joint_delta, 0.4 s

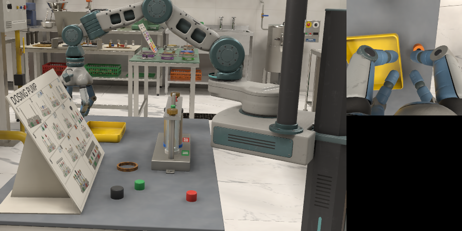R joints 16 -44 51 65 -1 65 49, 656 191 91, -1 0 -100, 94 -34 -1, 38, tips 0 -29 157, 28 0 157, 0 28 158, -28 0 157. Torso joints 594. Base. Camera -407 1343 463, 49 -84 -24, -86 -51 3

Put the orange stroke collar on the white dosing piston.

R439577576392499526415499t500501500i500500500m500500500r501500500 B500500500
